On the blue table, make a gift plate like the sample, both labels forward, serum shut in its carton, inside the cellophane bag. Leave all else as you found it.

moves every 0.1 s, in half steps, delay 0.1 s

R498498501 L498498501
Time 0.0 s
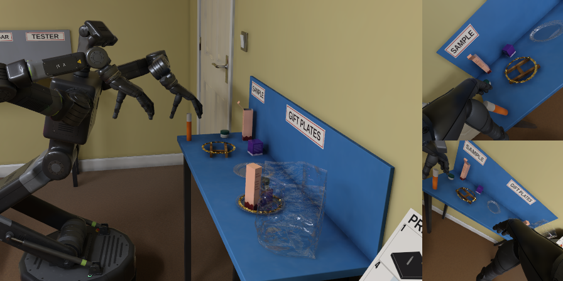C520 R439609615500600500600500510096t515488623i521606624m504606625r487607622l472604602e342576587 L479635703500600500400500490096t515512623i521394624m504394625r487393622l472396602e444591780

R497494503 L498494501
R496484501e502502487 L496484501e493484498
R494472502e504494478 L496470501e487468498
R496462501500500497500e506480474 L496460501500500497500e483456499
R496456501e506468476 L496456501e482450497
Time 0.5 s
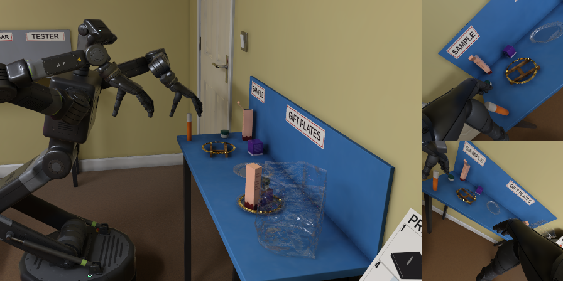C520 R438606615500600500600500510096t515488623i521606624m504606625r487607622l472604602e343575585 L479631703500600500400500490096t515512623i521394624m504394625r487393622l472396602e443588780

R497448503e510462478 L497448503e479446497
R497444503e511460480 L497444503e480444496
R498446501e508460482 L500446503e480446496
R500450503e507460486 L498452501e483450496
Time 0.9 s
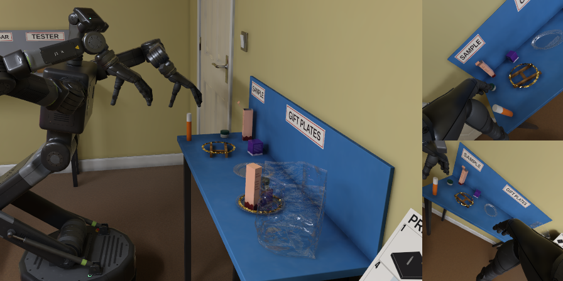C520 R438595615501600500600499510096t515488623i521606624m504606625r487607622l472604602e344568581 L479621703501600500400501490096t515512623i521394624m504394625r487393622l472396602e438577779

R500460503e505462488 L498460501e486458496
R500462503e505464488 L500462503e486458496
R500458503e505462488 L500458503e486456496
R500458503e504462489 L500458503e486456496
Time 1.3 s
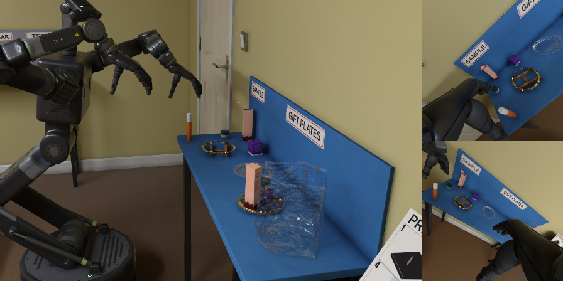C520 R438586614501600500600499510096t515488623i521606624m504606625r487607622l472604602e346560578 L479612703501600500400501490096t515512623i521394624m504394625r487393622l472396602e435567778

R500460503e505462490 L500460503e488456495
R500456503e505462490 L500460503e488456495
R500456503e505462490 L501460502e488456495
R501456502e505462490 L501458502e489454494
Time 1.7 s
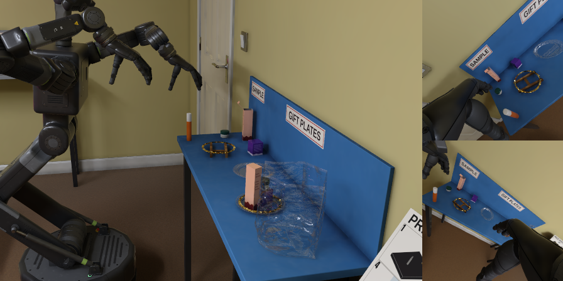C520 R438578615501600500599499510096t515488623i521606624m504606625r487607622l472604602e347551576 L479603703501600501400501490096t515512623i521394624m504394625r487393622l472396602e432558778

R501458502e506462492 L498458501e490456495
R501456502e506460492 L500456503e490454495
R501454504e506460492 L500456503e490454495
R501452504e509460492 L501454502e490454495
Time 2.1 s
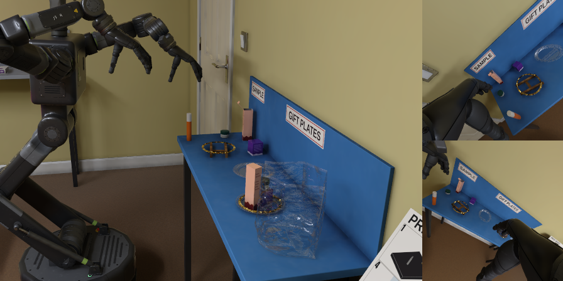C520 R438568614501600500599499510096t515488623i521606624m504606625r487607622l472604602e349541574 L479594703501600500400501490096t515512623i521394624m504394625r487393622l472396602e430546777

R501452502e508460493 L501454502498500501500e493452495
R501454502e508460493 L501456502e493452495
R501454504498500501500e508462493 L500456503e495452497
R501458504e510466494 L500460503e495456497
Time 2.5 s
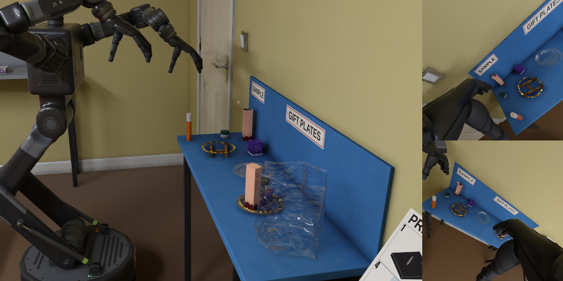C520 R438559614501600500600499510096t515488623i521606624m504606625r487607622l472604602e350534573 L479585703500600500400500490096t515512623i521394624m504394625r487393622l472396602e428538776

R501464502e508470493 L501466504e497462497
R501474502e503478495 L500476503e499470496
R500486503e503490495 L500486503e500482497
hold
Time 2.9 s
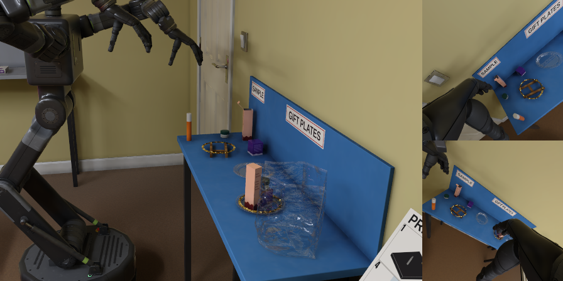C520 R439552614500600500600500510096t515488623i521606624m504606625r487607622l472604602e351528572 L479579703500600500401500490096t515512623i521394624m504394625r487393622l472396602e428530776

hold
hold
hold
R500496503
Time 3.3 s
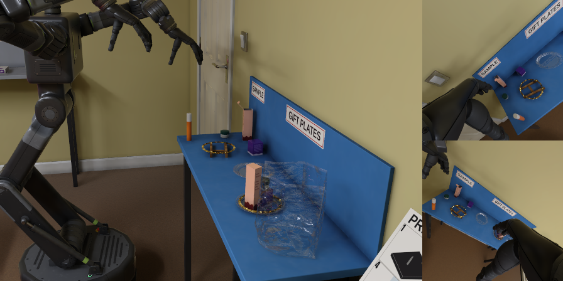C520 R439552614500600500600500510096t515488623i521606624m504606625r487607622l472604602e352528571 L479578703500600500400500490096t515512623i521394624m504394625r487393622l472396602e428529776

hold
Lr500502500
Li501500500m501500500r500520501l501508504
Li502500500m502500500r501552487l503537506
Li502500500r502562458l507561486
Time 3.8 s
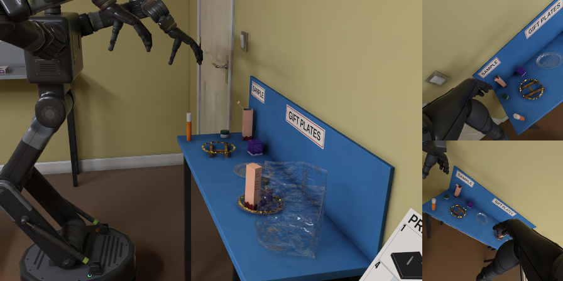C520 R439552614500600500600500510096t515488623i521606624m504606625r487607622l472604602e352528571 L479578703500600500400500490096t515512623i522395624m505394625r488418621l473408608e428529776

Lr502542447l506554460
Lr502515460l505527455
Lr501502486l501504473
Lr500500498l500500491
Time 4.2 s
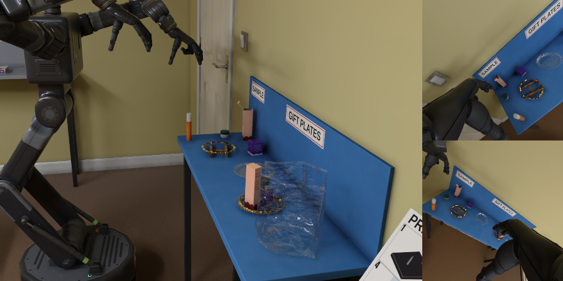C520 R439552614500600500600500510096t515488623i521606624m504606625r487607622l472604602e352528571 L479578703500600500400500490096t515512623i523394624m506394625r490460569l479462567e428529776

Lr500500498
Rr500499500 Lr500500498l500500498
Ri501500500m501500500r500480501l501492504 Lr500500498
Ri502500500m502500500r501448487l503463506 Lr500500498l500500498
Rr502437457l507439486 Ll500500498
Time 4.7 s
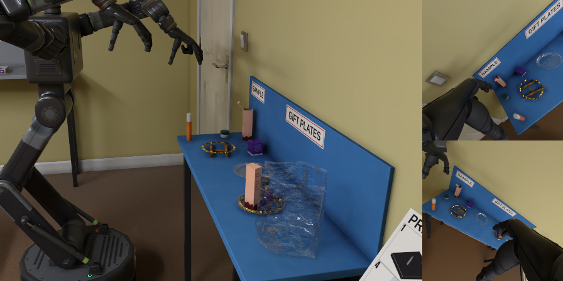C520 R439552614500600500600500510096t515488623i522605624m505606625r488582622l473592608e352528571 L479578703500600500400500490096t515512623i523394624m506394625r490460567l479461561e428529776

Ri502500500r502458447l506446460
Rr502486460l505473455
Rr501499487l501496473
Rr500500498l500500491
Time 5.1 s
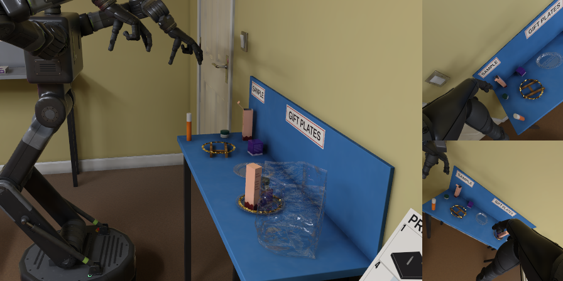C520 R439552614500600500600500510096t515488623i524605624m506606625r490540569l479538567e352528571 L479578703500600500400500490096t515512623i523394624m506394625r490460566l478461560e428529776

Rr500500498
Rl500500498 L497500500498500501500
L493504495494500505500
Rr500500498l500500498 L487508488487498509500e501508504
Rr500500499l500500498 L479512481478498514500e501508507
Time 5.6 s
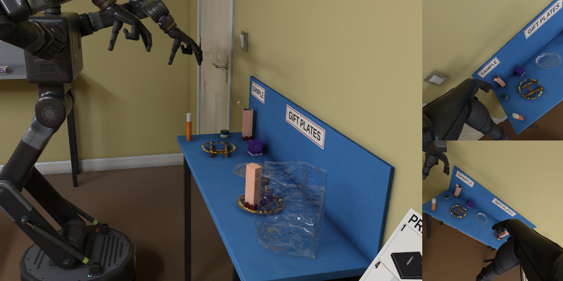C520 R439552614500600500600500510096t515488623i524605624m506606625r490540567l479539561e352528571 L478579702498600497401498490096t515512623i523394624m506394625r490460566l478461560e428530777

L471514472469496519500e499510514
L463514466460494524500e500516518
L456510458454492529500e500520521
L450502454448488534500e500522524
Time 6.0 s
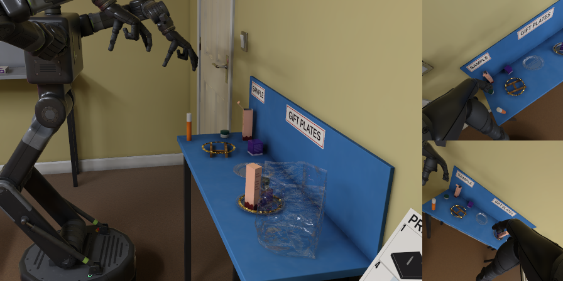C520 R439552614500600500600500510096t515488623i524605624m506606625r490540566l478539560e352528571 L473582696487596477402484489096t515512623i523394624m506394625r490460566l478461560e428532780

L443494449442484542500e499530527
L440480449435480551500e496528532
L440464449432476559500e495530534
L445446455429472564500e493538538
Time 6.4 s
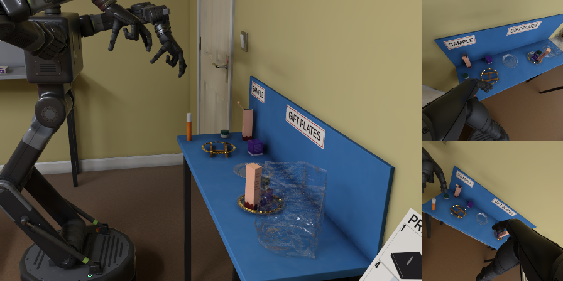C520 R439552614500600500600500510096t515488623i524605624m506606625r490540566l478539560e352528571 L461580683466572439413452492096t515512623i523394624m506394625r490460566l478461560e427538786

L453430464427466571500e491544539
L466416476426462580500e487540540
L485402492424460589500e486538541
L505398512423458598500e481546545
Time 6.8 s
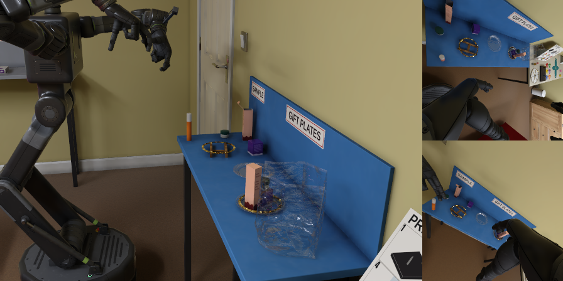C520 R439552614500600500600500510096t515488623i524605624m506606625r490540566l478539560e352528571 L451564673464512407447416510096t515512623i523394624m506394625r490460566l478461560e425545794

L526402530427458602500e478546545
L546412550427456608500e475546545
L566424567427456611500e474540541
L579434580425456612500
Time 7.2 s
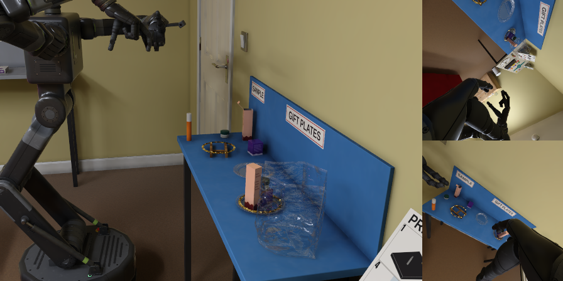C520 R439552615500600500600500510096t515488623i524605624m506606625r490540566l478539560e352528571 L459540680519446418509418556096t515512623i523394624m506394625r490460566l478461560e419555805

L587438586425458612500
L587456589425460609500
L581482594425460607500
L570510596430462603500
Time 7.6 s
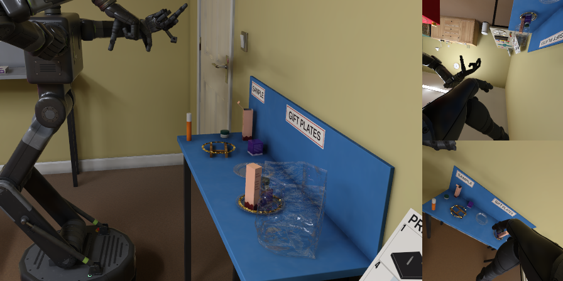C520 R439552615500600500600500510096t515488623i524605624m506606625r490540566l478539560e352528571 L479529700582455464530479593096t515512623i523394624m506394625r490460566l478461560e415558810

L555532595432462601500
L540552589434462602500
L521566582439464595500
L504576575444462591500
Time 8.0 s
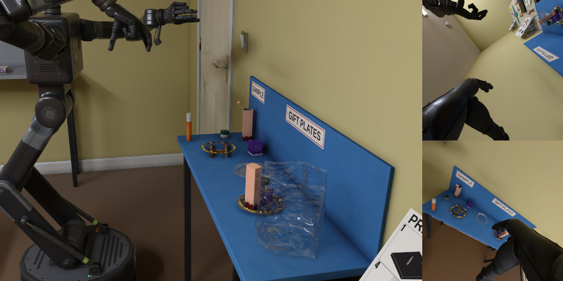C520 R439552615500600500600500510096t515488623i524605624m506606625r490540566l478539560e352528571 L490538718600507495502533594096t515512623i523394624m506394625r490460566l478461560e413559813

L485580566450462586500
L469580559456462583500e488500513
L458578552463464577500
L448570547469464569500
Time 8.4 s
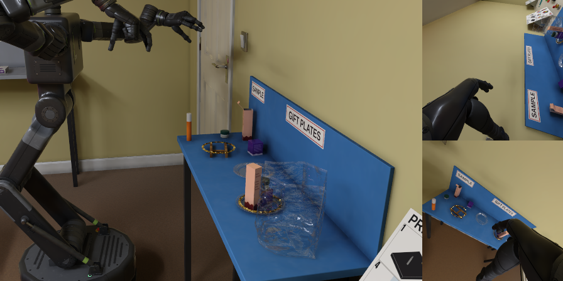C520 R439552614500600500600500510096t515488623i524605624m506606625r490540566l478539560e352528571 L487557732576565505451551571096t515512623i523394624m506394625r490460566l478461560e410562816

L443564541474466565500
L442552537480470557500
L441546533485472553500
L443536528490474546500
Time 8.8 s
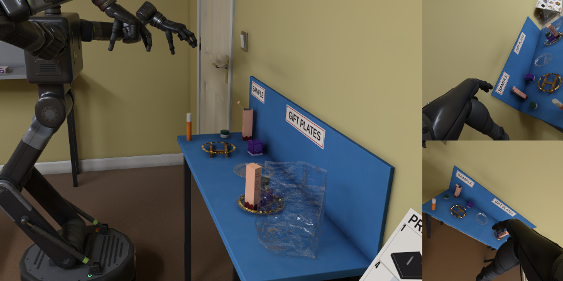C520 R439552615500600500600500510096t515488623i524605624m506606625r490540566l478539560e352528571 L474571740538593503417532546096t515512623i523394624m506394625r490460566l478461560e407562819

L450528525493478538500
L457522521495482531500
L465516517498486525500
R500498503 L472512514499490520500
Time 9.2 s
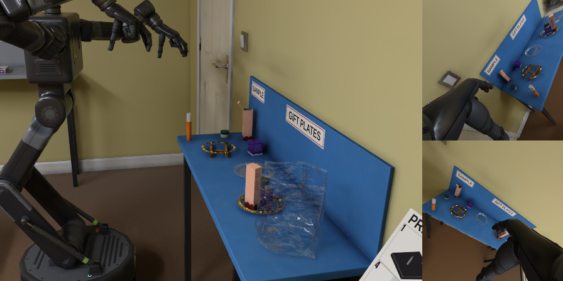C520 R439552615500600500600500510096t515488623i524605624m506606625r490540566l478539560e352528571 L462578745510599500405509530096t515512623i523394624m506394625r490460566l478461560e405562820

L482506510499494511500
L492502507500496506500
hold
hold
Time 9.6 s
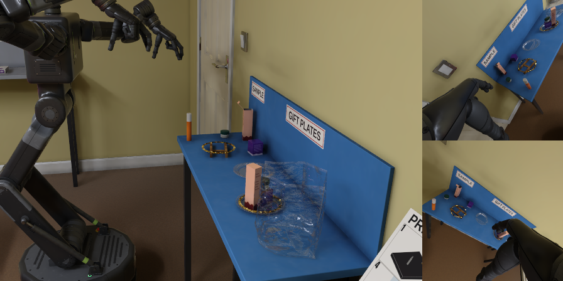C520 R439552615500600500600500510096t515488623i524605624m506606625r490540566l478539560e352528571 L457580747500600500403500524096t515512623i523394624m506394625r490460566l478461560e405561821

L500500500
hold
hold
B502495501
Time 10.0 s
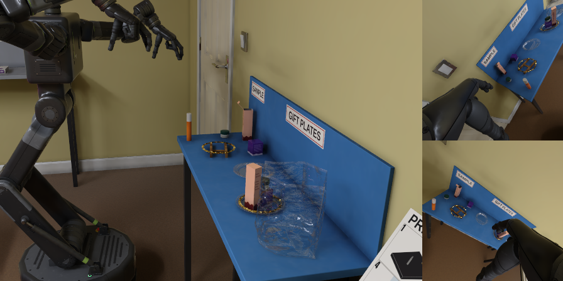C520 R439552615500600500600500510096t515488623i524605624m506606625r490540566l478539560e352528571 L457580746500600500403500524096t515512623i523394624m506394625r490460566l478461560e405561821

B507487502
B512478504
B516470506
B520462507
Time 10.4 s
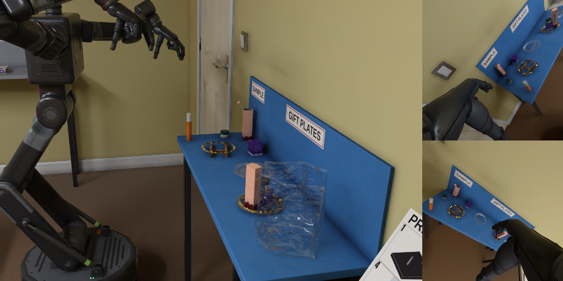C520 R443551610501600499599499511096t515488623i524605624m506606625r490540566l478539560e356528566 L460580742500600499403501523096t515512623i523394624m506394625r490460566l478461560e408562816

B525454508
B528449509
B529446511
B530443511
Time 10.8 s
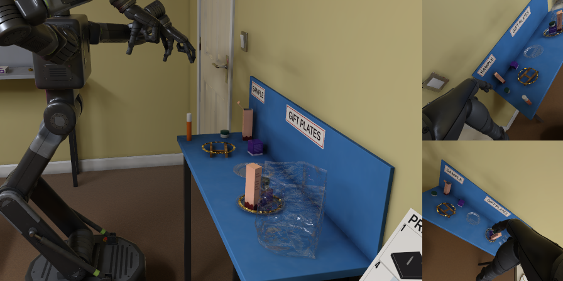C520 R461552590500600500599500514096t515488623i524605624m506606625r490540566l478539560e377528543 L475580722500600500402500521096t515512623i523394624m506394625r490460566l478461560e420562794

B531441511
B532441511
B531442511
B530445510
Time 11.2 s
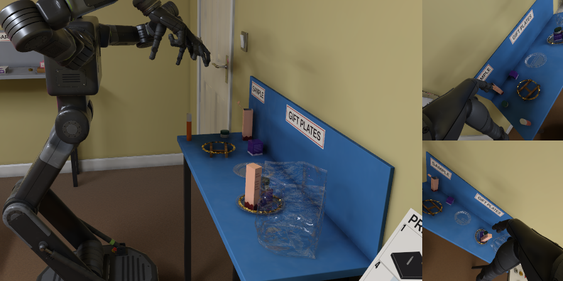C520 R479552572500600500599500517096t515488623i524605624m506606625r490540566l478539560e393528526 L488580705500600500402500518096t515512623i523394624m506394625r490460566l478461560e430562778

B527450509
R498496507500500500500 B524455508
B520461508
B516469506
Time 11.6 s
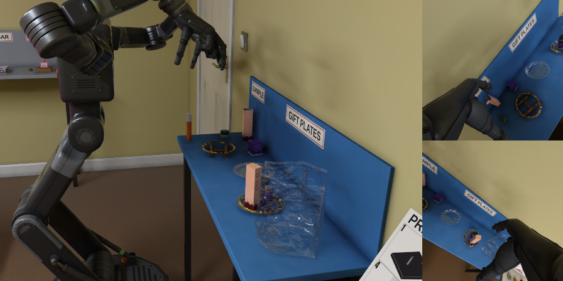C520 R497552555500600500598500519096t515488623i524605624m506606625r490540566l478539560e412528506 L503580688500600500401500515096t515512623i523394624m506394625r490460566l478461560e442562759

B512478504
B508486502
hold
hold
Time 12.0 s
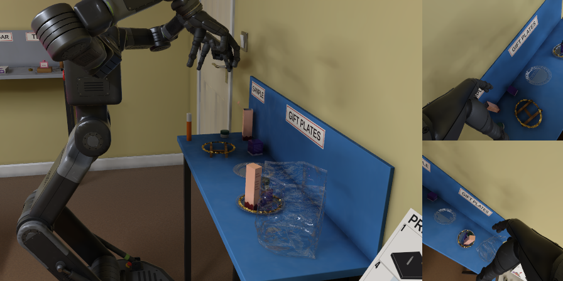C520 R504552548500600500598500520096t515488623i524605624m506606625r490540566l478539560e422528497 L508580682500600500401500514096t515512623i523394624m506394625r490460566l478461560e447562751

hold
hold
hold
hold
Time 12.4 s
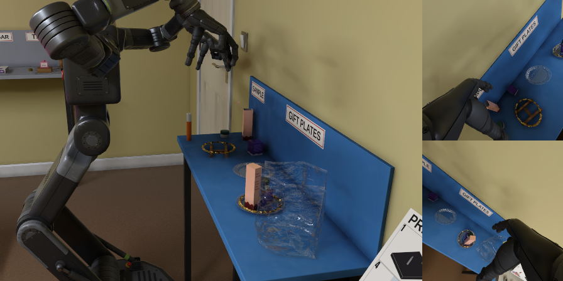C520 R503552549500600500598500520096t515488623i524605624m506606625r490540566l478539560e422528497 L507580683500600500401500514096t515512623i523394624m506394625r490460566l478461560e448562750

hold
hold
hold
R514524504499498498500i500498501 L508516493500510500500t500497501i500502501m500503500
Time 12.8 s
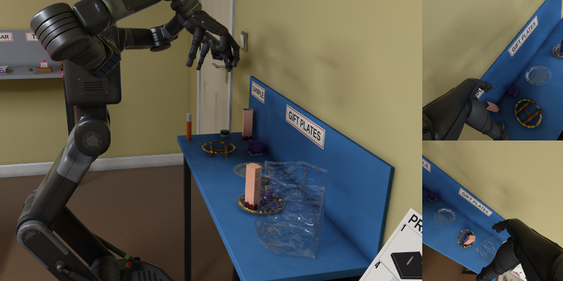C520 R503552549500600500598500520096t515488623i524605624m506606625r490540566l478539560e422528497 L508580682500600500401500514096t515512623i523394624m506394625r490460566l478461560e448561750

R532554504500496497500t500506502i500494502m500497501r500500499 L516534481500518503500t500494502i500506502
R548578504500494497500t500502501i500496501m500498500r499500500 L522544476500522503500t500498501i500505501m500502500
R555588503500494497500t500505501i500496500m500496500r499500500 L523542475500522503500t500495500i501505500m500505500
R555592505500496497500t500504500i500498499m500496499r500500501 L523542475501522502500t500495500i501503499
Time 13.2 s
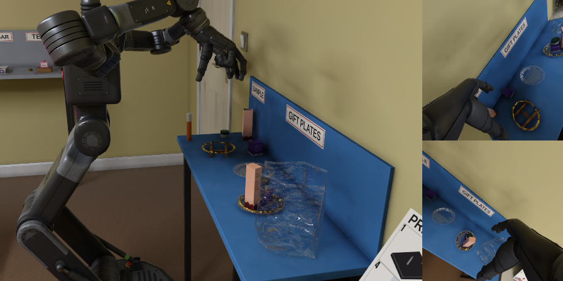C520 R510564549502600500597499523096t515491624i524600626m506604626r490540566l478539560e425531496 L511587678499600500403499526095t515509624i523400626m506396625r490460566l478461560e449565749

R552588511502500499500t500506501i500496500m500496500r501500500 L520542475501524502500i500504499m500505500
R547582518500508503500m500495500 L519540479500522503500i500504500m500505500
R543576526498516507500t500502500i500495500m500495500 L519542479500522503500t500496500i500505500m500505500
R542570533498524510500i500496500m501495500 L520542477501522502500t500495499i500504500m500505500
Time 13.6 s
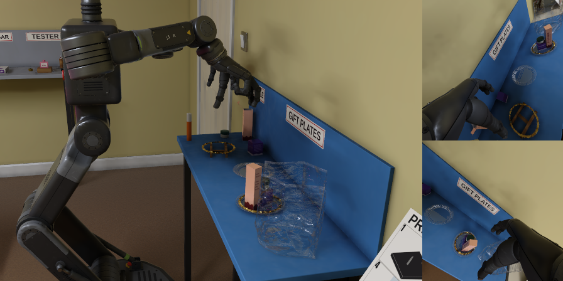C520 R521582552500600500598500521086t515496625i524596626m506599625r490540566l478539560e436540495 L515596673497600501409496541083t515502626i524405625m506403625r490460566l478461560e452569745

R538564538498532513500t500502499i500496500m501495500 L520542475500522500500t500494499i500506500m501505500
R531556542499536514500t500506499i500496500m500495500 L520540475501522502500t500497500m501505500
R527546543497536515500t500504500i500496500m500495500 L519540476501524502500t500495500i500506500m500505500
R521540543499536517500t500504500i500496500m500495500 L519540479501522502500m500505500
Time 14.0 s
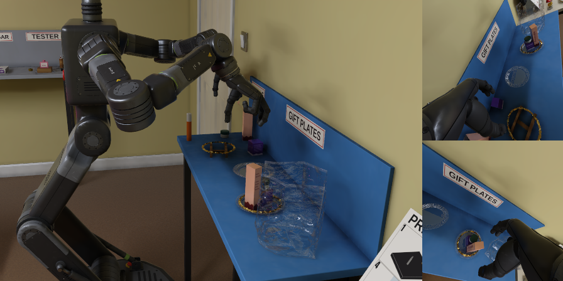C520 R529597560489599501599511496074t515502625i524590626m506591625r491540566l478539560e461573505 L520606667495600504418494557070t515496625i524412625m507410625r490460566l478461560e456574740

R518540542502536517500t500504500i500496500m500495500 L517542477500522503500t500496500i500505500m500505500
R518540540503536516500i500496500m500495500 L516540476501522502500t500496500i500504500m500505500
R518540540503534516500t500504500i500496500m500495500e549520548 L517538474500522500500t500496500i500505500m500505500
R518538540503534516500t500504500i500497500e543504537 L517538474500522500500t500496500i500504500m500505500
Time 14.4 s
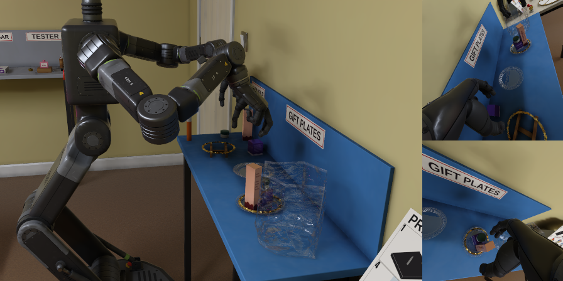C520 R533606569478597507593524471065t515506625i524585626m506585625r491540566l478539560e473582516 L525614662494600505429493570059t515491625i524418625m506416625r490460566l478461560e460578734

R518538540505536515500t500504500i500496500m500495500e542492533 L517542474501522502500t500496500i500505500m500505500
R519540537507536515500t500504500e536492530 L517540477501522502500t500496500i500504500m500505500
R519540537509536513500t500504500i500495500m500495500e530500532 L517540477503522500500t500494500i500505500m500505500
R517540538509536513500t500504500m500497500e529508536 L519538476503522500500i500505500m500505500
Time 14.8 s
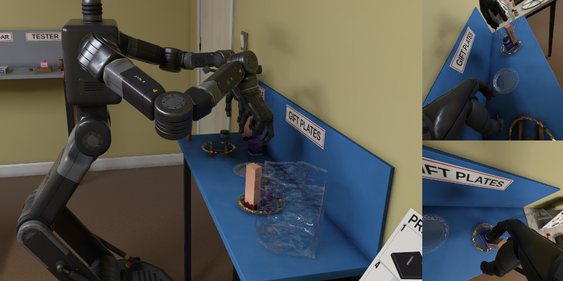C520 R536613576471594517581534452057t515510625i524582626m506581625r491540566l478539560e479581521 L528622657494600507439491579050t515487625i524423625m506422625r490460566l478461560e463581729

R517540538510536512500t500504500i500495500m500496500e527506535 L517540474501522502500t500494500i500504500m500505500
R516540537510536512500t500504500e522512534 L516540476500522500500i500504500m500505500
R516538537512536511500t500504500i500496500m500496500e517518535 L516540476502522499500t500496500i500504500m500505500
R516540539515536511500t500504500 L517540474503524500500t499496500i500504500m500505500
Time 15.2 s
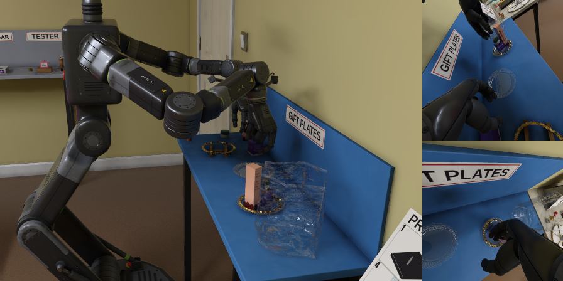C520 R541623585469589534560546434046t515515625i524576626m506576625r491540566l478539560e485584530 L533632651495599509455489589037t516480625i524429625m506429625r490460566l478461560e468584719

R516540537513536510500t500504500i500496500m500496500 L519540476503522500500t499493500i500504500m500505500
R516540537513536510500t500505500m500497500 L519538476503522500500t500495500i500504500m500505500
R514540538515536508500t500505500i500495500m500495500 L516540476503522500500t500495500i500504500m500505500
R514540538515536505500t500505500i500497500m500497500 L517540474502522499500t500495500i500504500m500505500
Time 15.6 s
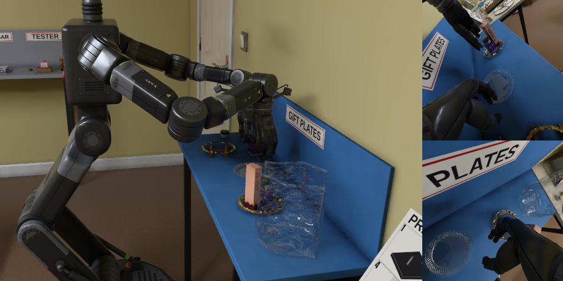C520 R544631593472583549540556428038t516519625i524572626m506572625r491540566l478539560e487588536 L537640646495599512468487594026t515475625i524433625m506434625r490460566l478461560e471585711

R513540536515534505500t499505500i500496500m500496500 L516536478502520499500t500495500i500504500
R514538535514532504500t499505500 L510520487500514500500t500495500i500504500
R512534532514530504500t500506499i500496499m500496499 L502506496500506500500t501491497i500503499m500504498r500499499l501499499
R505518522508520501500t500502500i500499500m500499500 Lt500498500i500501500m500501500r500499500l501500500
